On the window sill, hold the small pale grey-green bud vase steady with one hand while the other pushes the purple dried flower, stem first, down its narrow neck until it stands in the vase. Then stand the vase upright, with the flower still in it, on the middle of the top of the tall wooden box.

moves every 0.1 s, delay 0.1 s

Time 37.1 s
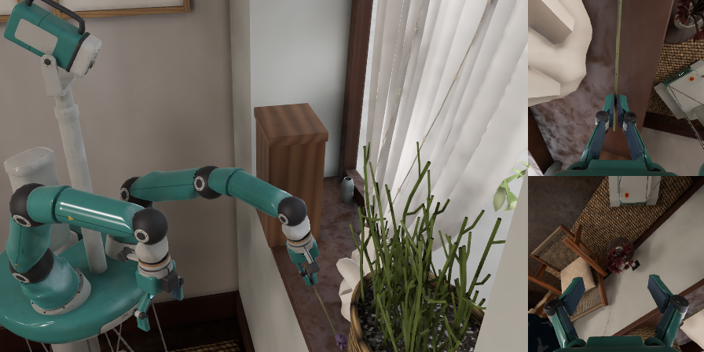C530 R448711462500600500553500585096e379658487 L534739523523597506406524477006e465692566

hold
hold
L492498502498501501500
L487495502497503502500
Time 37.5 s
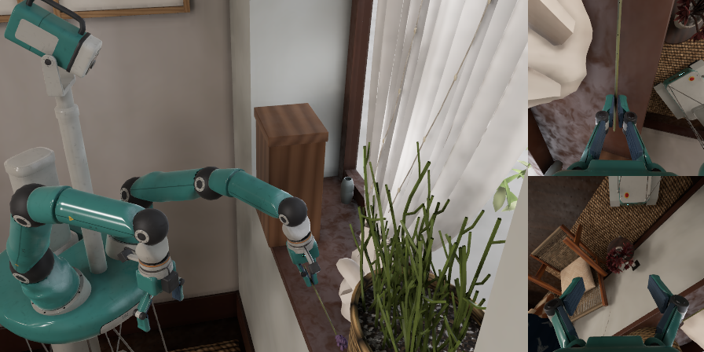C530 R448711462500600500553500585096e379658488 L533739522523597505406523477006e464690567

L483493503495504503500
R499500502500501499500 L481492502493505503500
R502495509504504498500 L478489502491505503500
R505490516508509496500 L475487502489505502500
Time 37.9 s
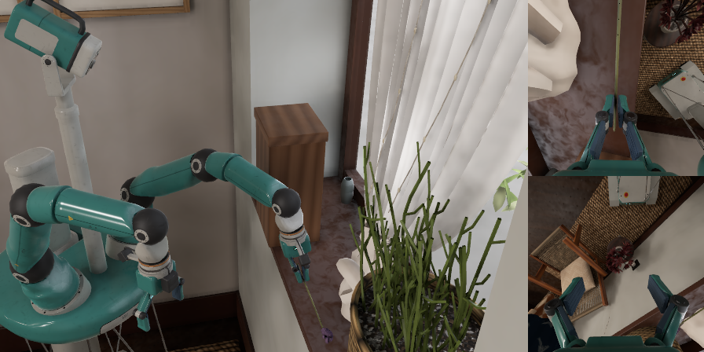C530 R448710464501600503555497584096e379658488 L526735523519598494403518482006e461678576

R507485522511512495500 L472485503487506501500
R508482526513514495496 L471483504486506501500
R510479530516516495500 L470481505484505500500
R512476533519517495490 L469480506483503500500
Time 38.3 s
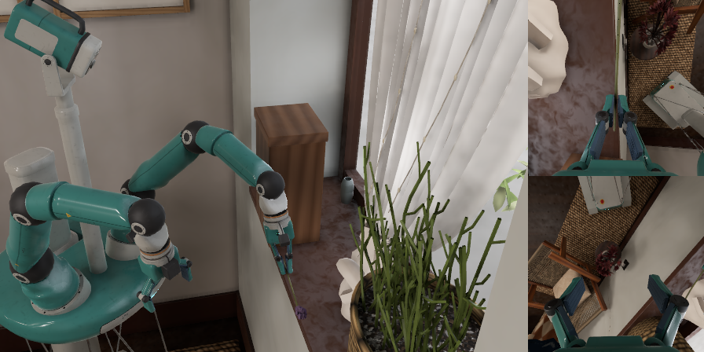C530 R452702474510597520570478568092e379658488 L514727524518594472402514486006e453664591

R513473535521517496500 L468478508481502499500
R513472536522516497492 L468476511479500500500
R513470537523515498500 L468473516476497502500
R513469538524515500492 L470470520475494505500
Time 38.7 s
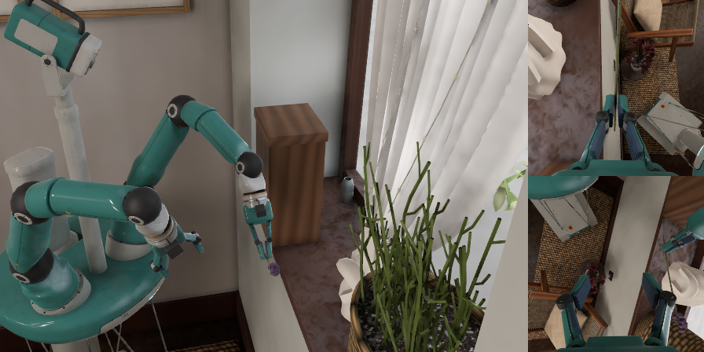C530 R458689489522586546582458539079e379657489 L500717528519581445402510481006e440653610

R512468538525514502500 L475470523476491509500
R512467537525513503492 L479472524477490512500
R513467536525511504500 L483474525477491513500
R512467536526510505492 L486474525477492514500
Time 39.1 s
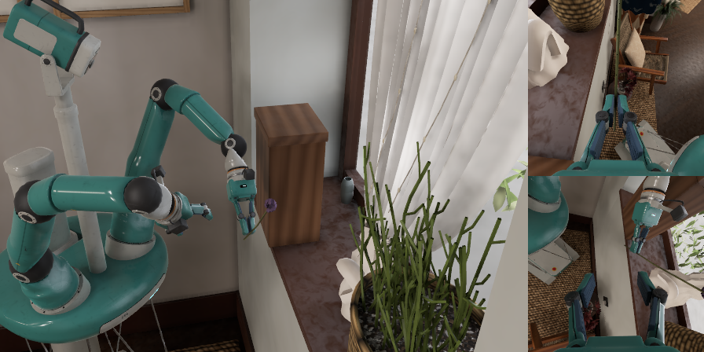C530 R464674505529567569589455506067e382658490 L491704538518560422406487468006e426649626

R511465536526509507500 L488471527476494512500
R510464536526508508492 L488469529475497508500
R510464537526506509500 L488468530475500501500
R509465537525505510495 L488468529476503493500
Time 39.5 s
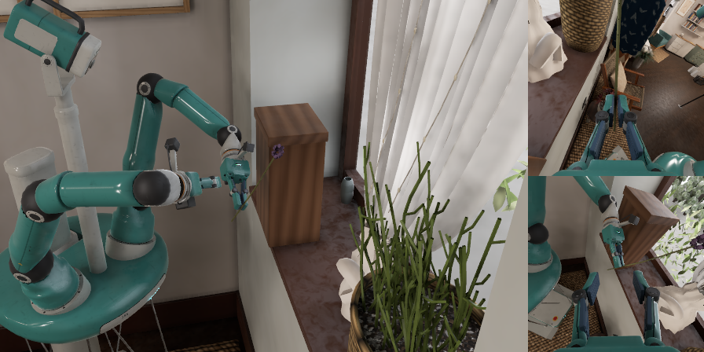C530 R468658521531541586593469481054e385658492 L486691550518531407410466472006e414649633

R510468535524503511500 L490472524481505485500
R510471533522502511500 L491479518488505480500
R510476532518501509500 L491486512493505481500
R509482532514501507500 L491490510495504483500
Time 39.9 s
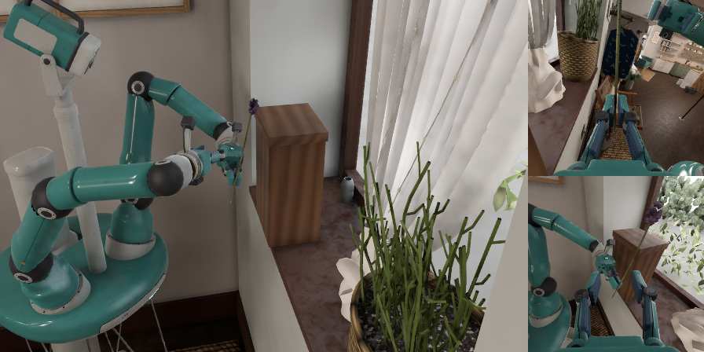C530 R473645535529518594596493471050e389659496 L482681558516508402403485483006e409648633

R507491531509500504500 L492492508497503485500
R505499527 L493494507498502488500
R502502515501500500500 L496497503499502493500
R500502505
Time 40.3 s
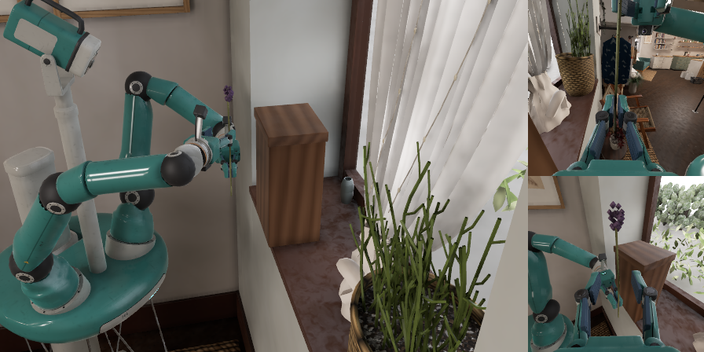C530 R476643546529512595596499471050e391659500 L479678561514502401401502487006e408648633

hold
R499502500
hold
hold
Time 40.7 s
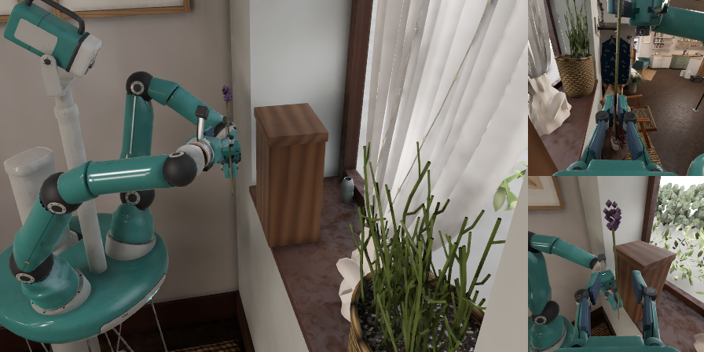C530 R476643546529512595596499471050e390659500 L480678561513502401401502487006e408648633

R496500501 L497501502
R496501501 L497502502
R497502501
L499501501
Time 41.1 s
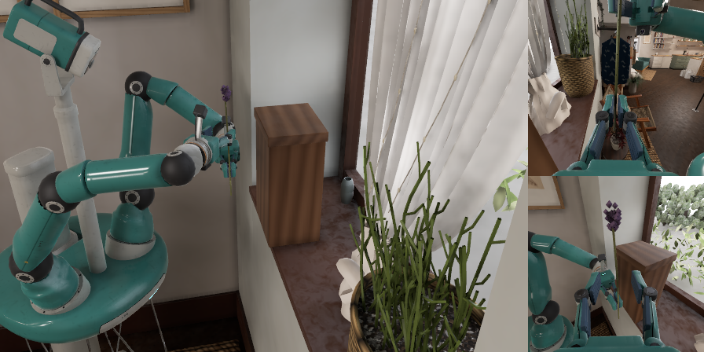C530 R475643546529512595596499471050e390658500 L479679561513502401401502487006e408648633

hold
hold
R502503512500500500496
R506504522500501500486
R508505526 L499501501
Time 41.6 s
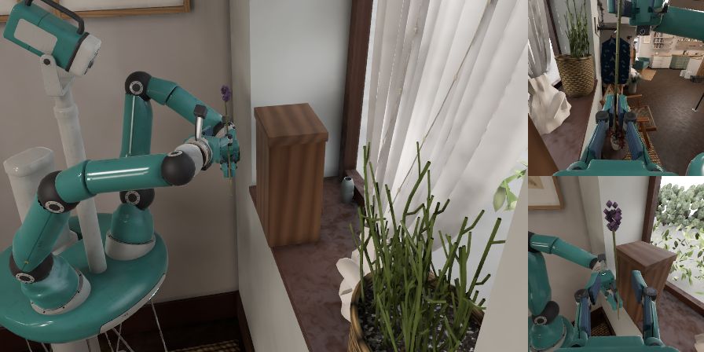C530 R476644549529512595596499471047e390658502 L479678561513502401401502487006e408648633

R506503523500500500483
R503502516
R501502509
hold
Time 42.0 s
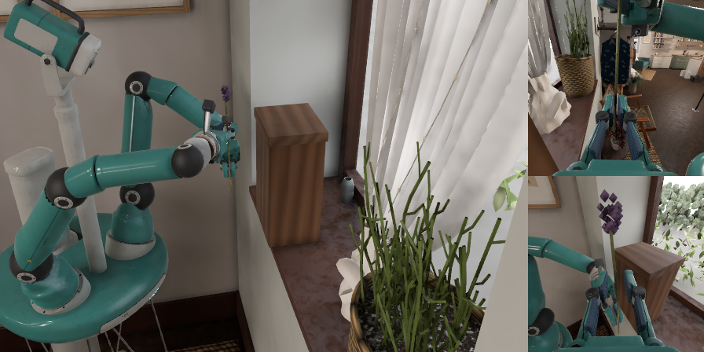C530 R479645557529512595596499471026e393658505 L479678561513502401401502487006e408648633

hold
R498501501500500500474
hold
hold
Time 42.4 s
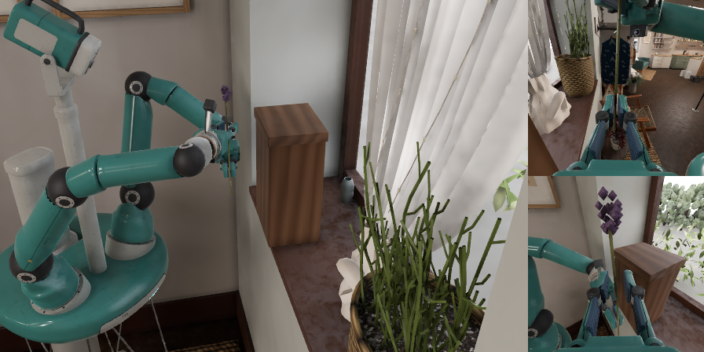C530 R479645558529512595596499471015e393658505 L479678561513502401401502487006e408648633

hold
hold
hold
hold
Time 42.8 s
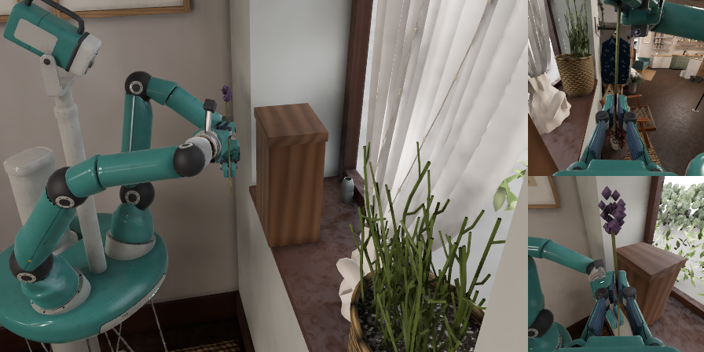C530 R479645558529512595596499471005e393658505 L479678561513502401401501487006e408648633

hold
hold
hold
R499501499
R500502499
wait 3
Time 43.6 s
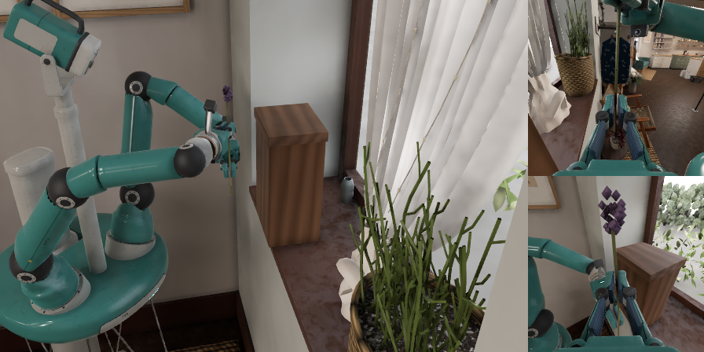C530 R480645558529512595596500471005e393659505 L479679561513502401401501487006e408648633

L498500501499500499530
hold
hold
L499501501
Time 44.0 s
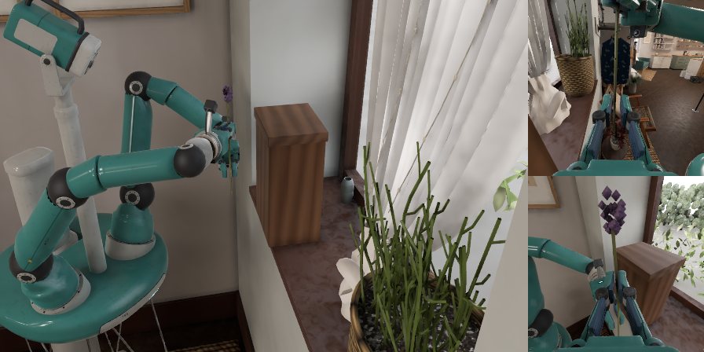C530 R480645557529512595596499471005e393659505 L479678561513502401401501487025e407648633

hold
hold
R498500499 L498501503
R499501489 L497503513502500501500
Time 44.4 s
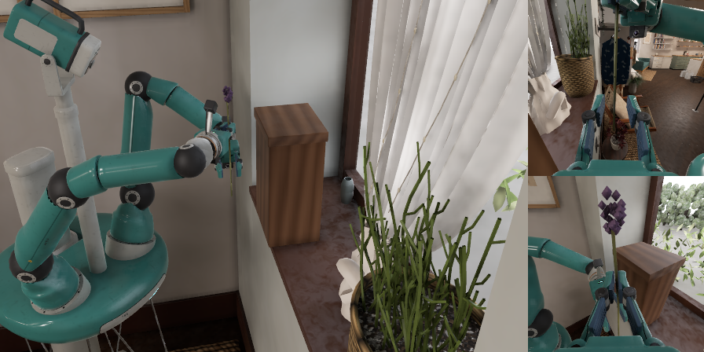C530 R480645557529512595596499471005e393659505 L479678562513501401401501487036e407648633

R502502478500501500500 L495506524505499503500
R508505471500502500500 L494511529510498507500
R516509469499504500500 L494515529515498511500
R525514470499507501500 L495519531517497513500
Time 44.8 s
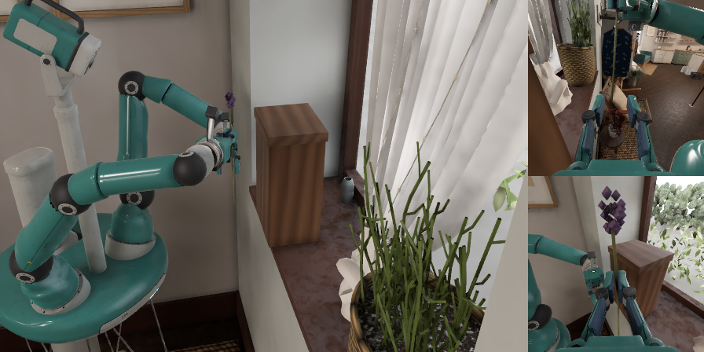C530 R484646546532513594595499468005e397663501 L477682573514516402401494484036e402647631

R532518472499510501500 L496521533519495515500
R536519473500512501500 L496522534520492516500
R536519475500513500500 L496521535520491516500
R533518478500513500500 L497521536520489516500
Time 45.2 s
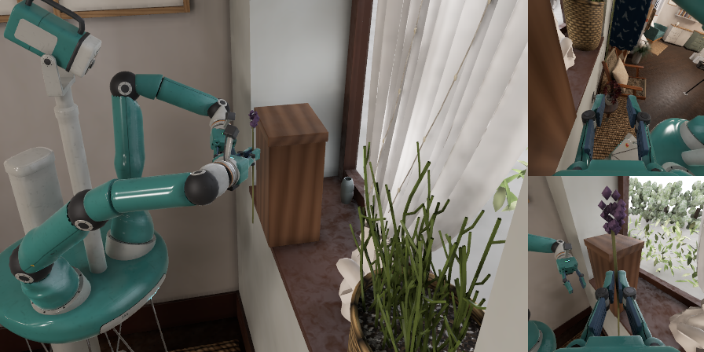C530 R500654534546514588588500453005e406672499 L475691587517545412407477471036e396646628

R530516481500512500500 L499520538520488515500
R525514484500510499500 L501520539520487514500
R521512487500509499500 L503520539520486513500
R511508492 L506519540520485511500
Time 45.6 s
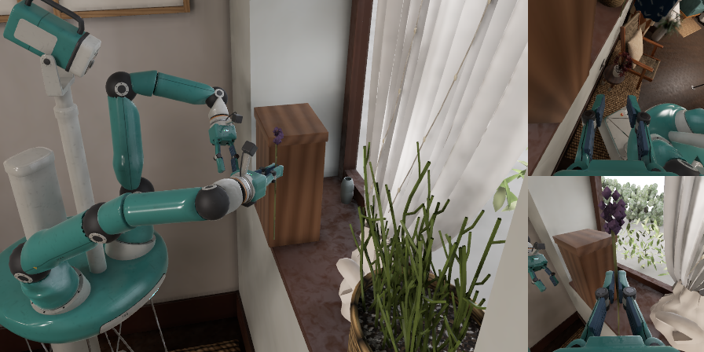C530 R512660526559514580580500440005e413679498 L476699603519571432421470447036e395646627

R501504498500502500500 L509518542521484508500
L513517544521484506500
R496500502 L517516545522484504500
L525515545523483502500
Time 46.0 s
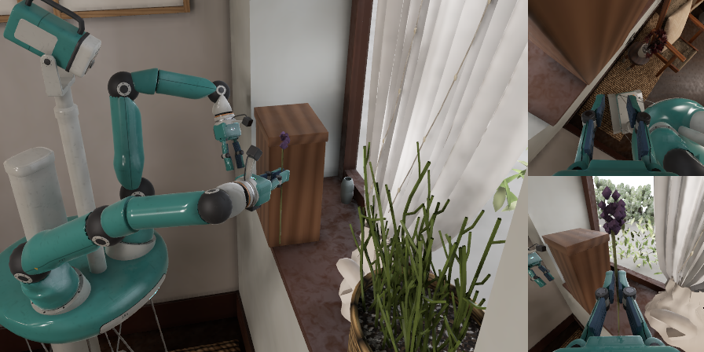C530 R513660525560514578579500439005e413680498 L481706621523590462439483423036e398646628

L533514543522483499500
L541513540520483496500
L548510536518482493500
L553507529513481490500
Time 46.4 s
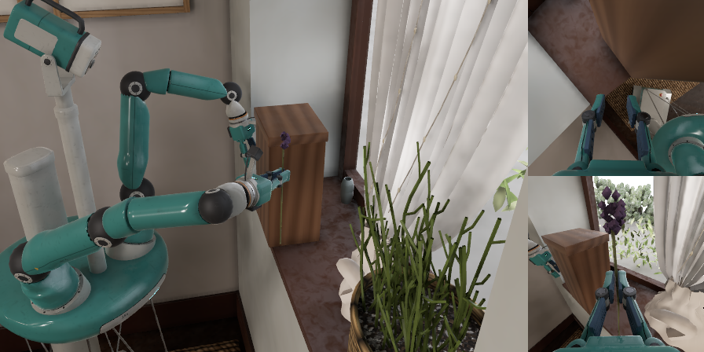C530 R514660525560514578579500439005e414680498 L498711638531595496460509409036e408647631

L556506523508482488500
L558506517503485487500
L558505513500488486506
L557505511499492485500
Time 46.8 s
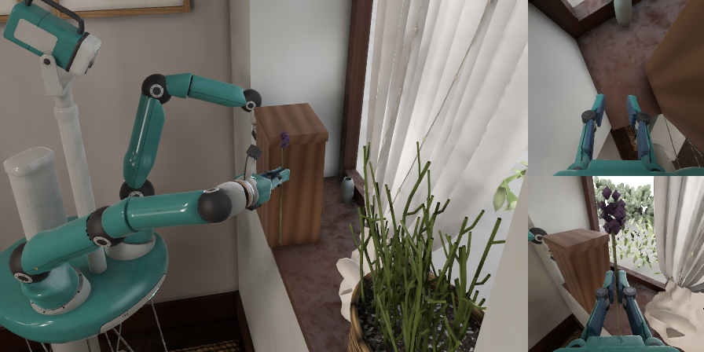C530 R513660525560514578579500439005e413680498 L522714646546588510484519403036e424651633

L556505510497496484512
L554506504494499483500
L553507497491501483505
L549510487489503484500
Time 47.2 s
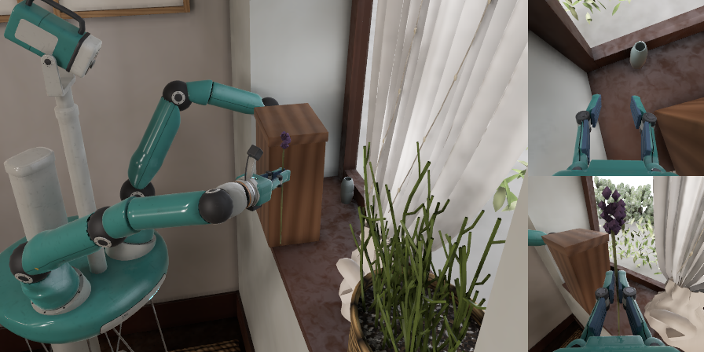C530 R513660525560514579579500439005e413680498 L545716648564577505491514401052e438657635

L544513479489504486506
L537516476490504489500
L529518478492504492506
L521518485495503495500
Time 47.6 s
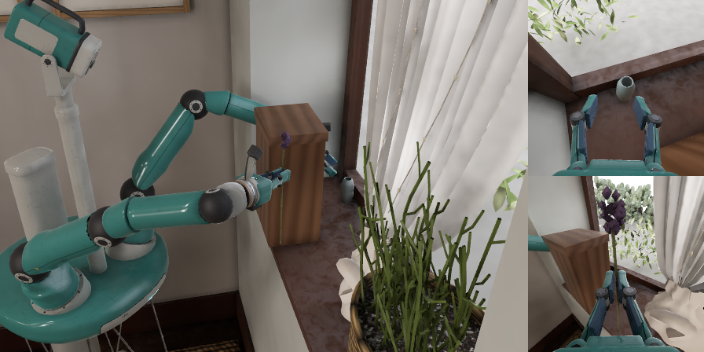C530 R514660525560514579579500439005e413680498 L562723639575566491487502401063e449665635

L514518491497502497500
L507511496
hold
hold
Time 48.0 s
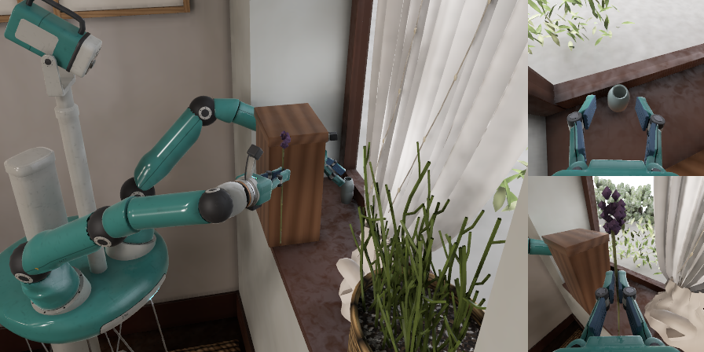C530 R514660525560514579579500439005e413680498 L566727637576564488485499401064e454668635

hold
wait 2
L499501500
L499501500
L499501500
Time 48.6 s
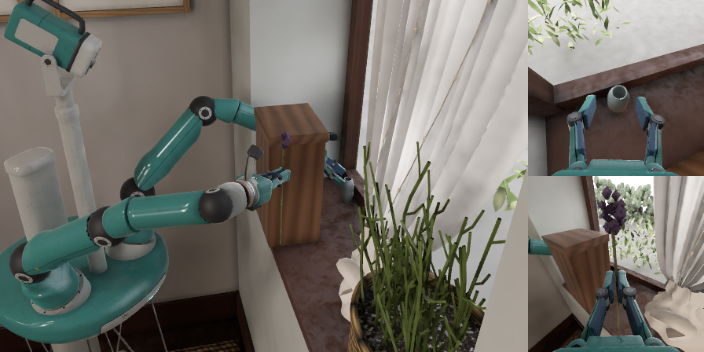C530 R514660525560514579579500439005e413680498 L566727637576564488485499401064e454668635

hold
hold
L503510498
L508519496
L510522495
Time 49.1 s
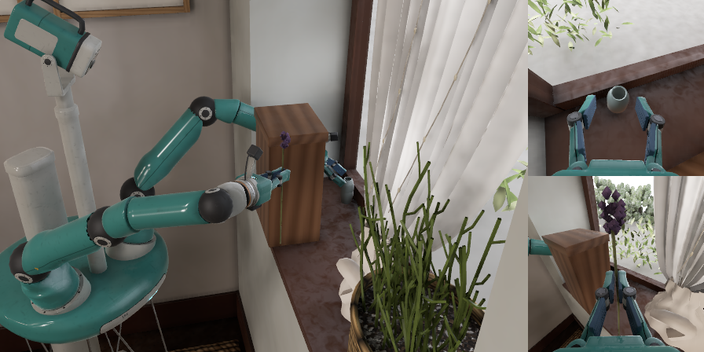C530 R513660525560514579579500439005e413680498 L568730636576564488485500401064e456671635

L510520496500499500492
L508517497
L505513499
L501507501
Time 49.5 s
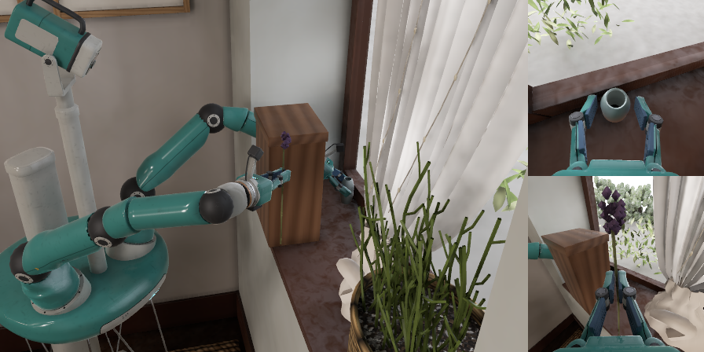C530 R514660525560514579579500439005e413680498 L573738634576564489486500401056e461675634

hold
hold
L498501501500500500460
L499501501500500500460
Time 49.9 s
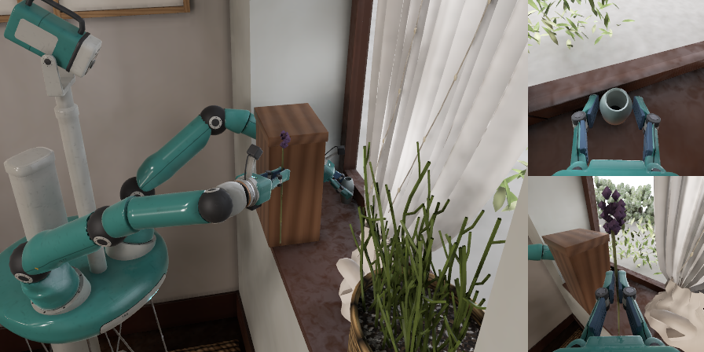C530 R513660525560514579579500439005e413680498 L573739634576564489486500401056e462676634

L499501501500500500460
hold
L497500500500501499460
L497500500500501499490
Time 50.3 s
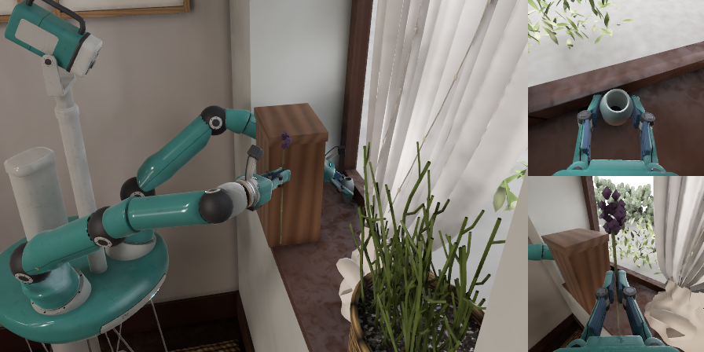C530 R514660525560514579579500439005e413680498 L573739634576564489486500401044e461676634

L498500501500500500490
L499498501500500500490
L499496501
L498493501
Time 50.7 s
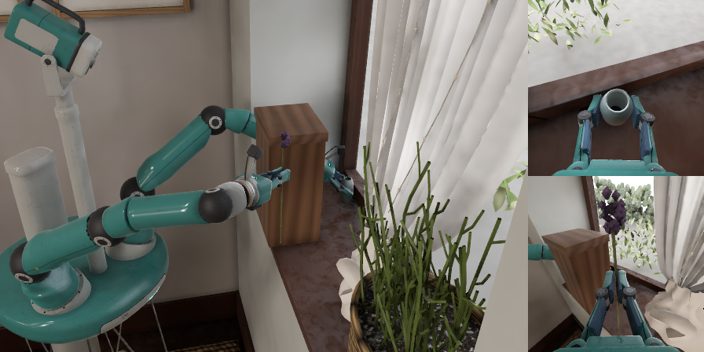C530 R514660525560514579579500439005e413680498 L573738634576564488485500401044e461676634

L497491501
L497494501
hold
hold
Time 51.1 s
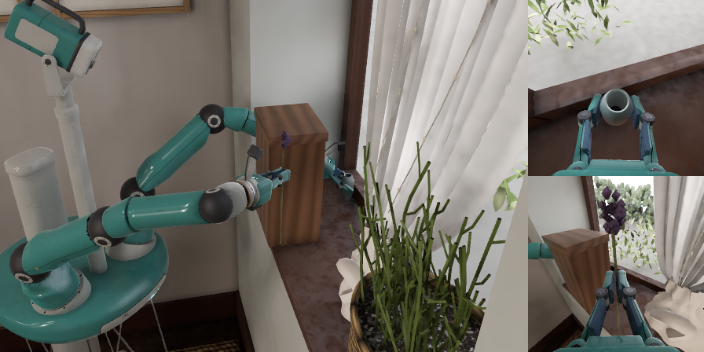C530 R513660525560514579579500439005e413680498 L573735634576564488485500401045e460675634

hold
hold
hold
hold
